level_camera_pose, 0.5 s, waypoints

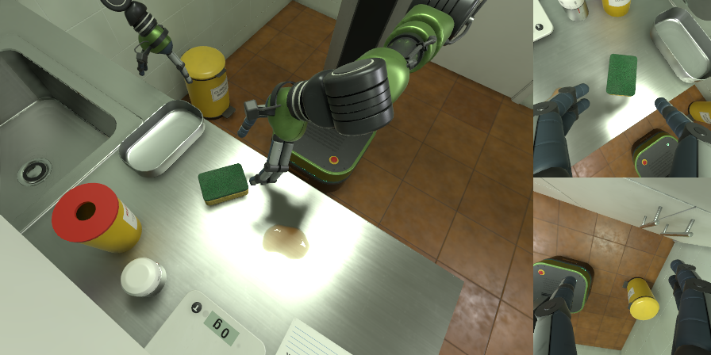R -291 643 670, -4 100 -3, -97 -3 22, 126, tips 0 -75 146, 12 74 147, -12 74 147. L -12 451 271, -50 85 -17, -32 0 95, 91, tips 0 55 145, 12 -53 147, -12 -53 147. Camera 1467, 3 90 44, 100 -3 0
R427661417496600497403497522126t500500500i500500500m500500500 L497613318450585483468500595091t500500500i500500500m500500500

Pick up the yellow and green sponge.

R427661417496600497403496522126 L491623315450585484469500595073t500492500i500506500m500506500
